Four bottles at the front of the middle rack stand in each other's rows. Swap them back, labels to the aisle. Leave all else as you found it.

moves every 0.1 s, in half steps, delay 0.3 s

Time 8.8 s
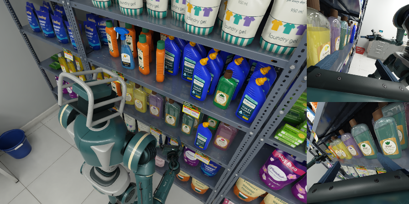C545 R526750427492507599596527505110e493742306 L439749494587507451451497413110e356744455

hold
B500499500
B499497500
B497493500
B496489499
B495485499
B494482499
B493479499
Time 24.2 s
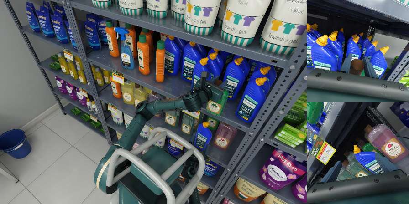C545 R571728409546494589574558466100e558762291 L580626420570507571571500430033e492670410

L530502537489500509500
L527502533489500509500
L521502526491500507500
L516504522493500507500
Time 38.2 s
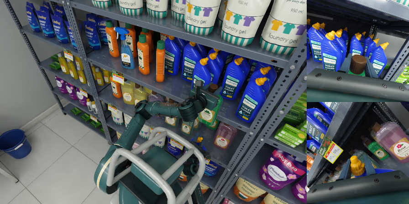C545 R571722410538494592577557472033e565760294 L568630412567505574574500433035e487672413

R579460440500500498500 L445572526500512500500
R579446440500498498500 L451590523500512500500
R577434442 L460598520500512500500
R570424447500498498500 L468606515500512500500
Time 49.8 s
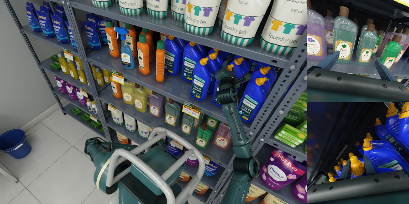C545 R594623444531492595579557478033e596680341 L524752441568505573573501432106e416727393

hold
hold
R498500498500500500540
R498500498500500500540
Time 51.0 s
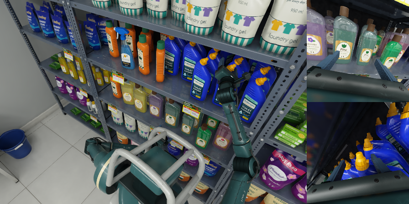C545 R594623445531494595579556478078e596679341 L524752441568505573573501432106e416727393

R496494463502500500500
R486496442
R480500427
R472502419
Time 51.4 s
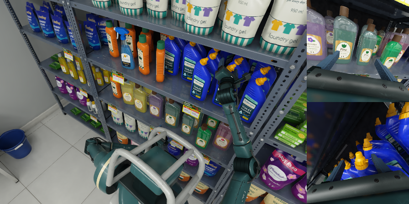C545 R594623443531494595579557478078e598680340 L524752441568505573573501432106e416727393

R470510420496500496524
R469520428493502487500
R470534442488502479500
R469546450485502472500
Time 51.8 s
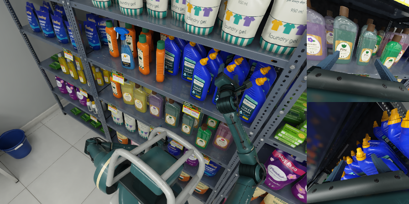C545 R589623428531493595579557478078e604684335 L524752441568505573573501432106e416727393

R470554459483502470500
R472556465481502468500e516512484
R475554471482502466500
R474554475482500466500
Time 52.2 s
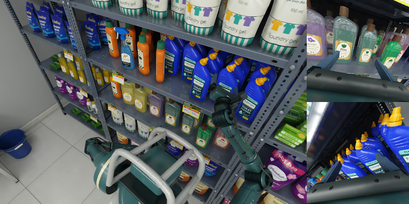C545 R582631416532496595587541473102e609686330 L524752441568505573573501432106e416727393

R478552476481502468500
R480552478481502470500
R484544484485502472500
R487532491488500479500
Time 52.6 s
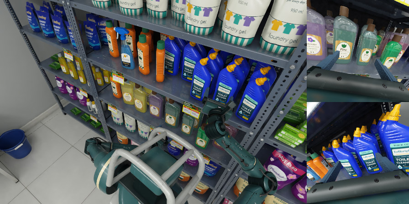C545 R577642410533501595593516468102e611687327 L524752441568505573573501432106e415727393

R493518493493500489500
R496508496496500496500
hold
hold
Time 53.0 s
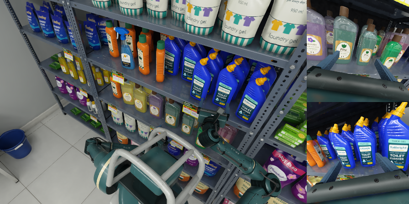C545 R573650407534505594594496466102e613686326 L524752441568505573573501432106e415727393

hold
hold
R502500502
R502500504
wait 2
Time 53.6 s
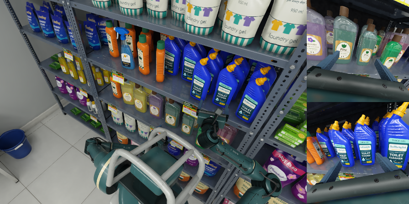C545 R573651407535505594594495466102e613686326 L524752441568505573573501432106e415727393

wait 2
B500502500
B500504500
B500507500
B500509500
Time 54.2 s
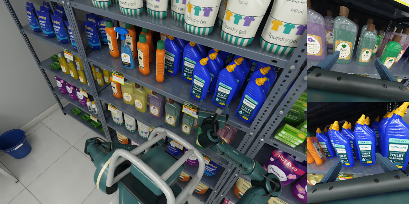C545 R573651407535505594594495466102e612686326 L524752441568505573573501432106e415727394

B500512500
R500500500 B500514500
B500516500
B500518500
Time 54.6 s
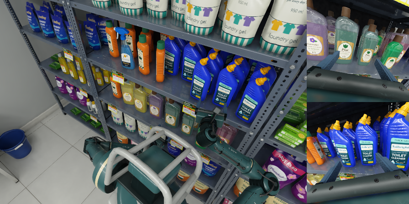C545 R571651409535505594594495466102e609686328 L522752443568505573573501432106e412727396

B500520499
B500522499
B500524500
B500526500
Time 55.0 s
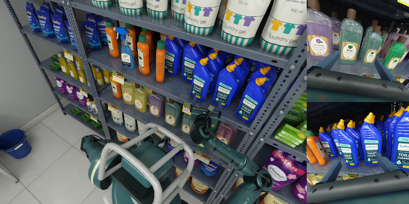C545 R565651413535505594594495466102e603686332 L516752447568505573573501432106e406727400

B500528500
B500530500
B500531500
B500533499
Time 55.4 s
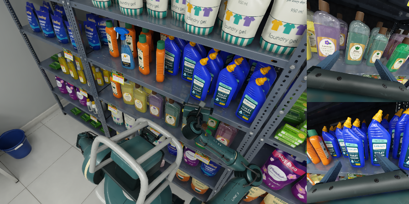C545 R557651418535505594594495466102e595686338 L508752452568505573573501432106e398727406

B500534499
B500535500
B500536500
B500538500
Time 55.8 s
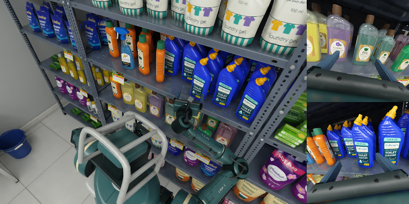C545 R546651426535505594594495465102e584686345 L497752460568505573573501432106e387727414

B500540499
B500540499
B500541499
B499541500
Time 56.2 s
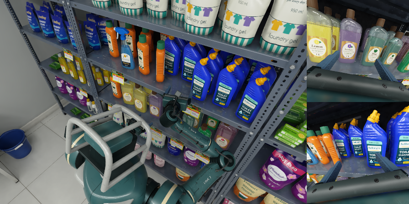C545 R534651434535505594594495465102e571686354 L485752469568505573573501432106e374727422

B499542500
B500542500
B500542500
B500542500
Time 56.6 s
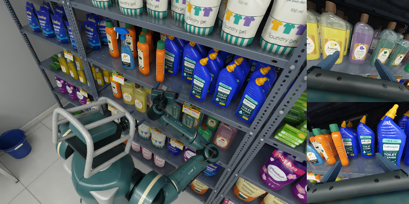C545 R520651444535505594594495465102e556686364 L471752478568505573573501432106e360727432

B500542499
B500542499
B500542499
B500542500
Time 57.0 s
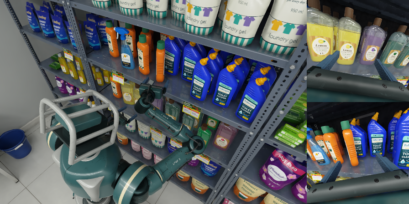C545 R505651454535505593594495465102e542686374 L456752488568505573573501432106e345727442

B500541500
B500540500
B500539499
B500538499
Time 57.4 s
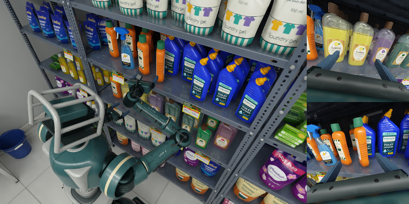C545 R491651464535505593594495465102e528686383 L442752498568505573573501431106e331727452

B500537500
B500537500
B500536500
B500534499
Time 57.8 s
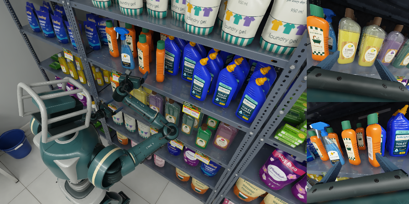C545 R478651473535505593593495465102e515686392 L429752507569505573573501431106e318727462

B500532500
B500530500
B500529500
B500528499
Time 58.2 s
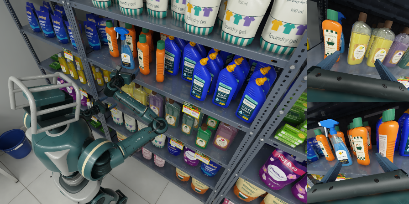C545 R466651481536505593593495465102e503686400 L417752515569505573573500431106e306727470

B500525499
B500523500
B500521500
B500520500
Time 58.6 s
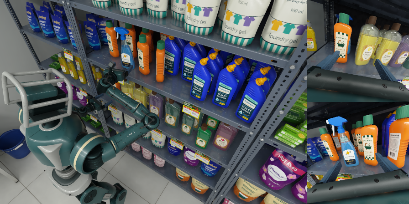C545 R456651488536505593593495465102e493686407 L407752522569505573573500431106e297727477

B500518500
B500515500
B500513500
B500510500
